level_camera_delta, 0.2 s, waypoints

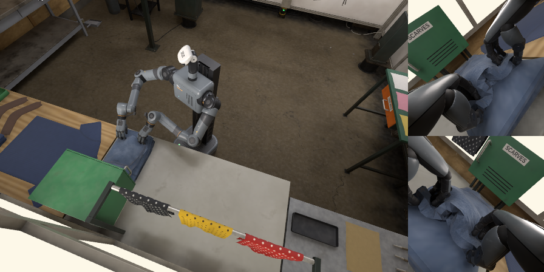R -553 1388 821, -2 98 -19, -11 -19 -98, 32, tips 17 24 123, 26 71 124, 6 74 124, -15 70 121. L -404 1392 794, -11 98 -14, 59 18 79, 25, tips 18 -33 121, 26 -70 123, 6 -78 123, -15 -75 121. Base. Camera 2290, 4 86 51, 100 -5 0

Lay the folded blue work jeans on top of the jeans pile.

R500506502502500499511t499494501i501506501m500502500r499506500 L500504500502499499499t500503502i500502500m500505501r500505500 B500500500
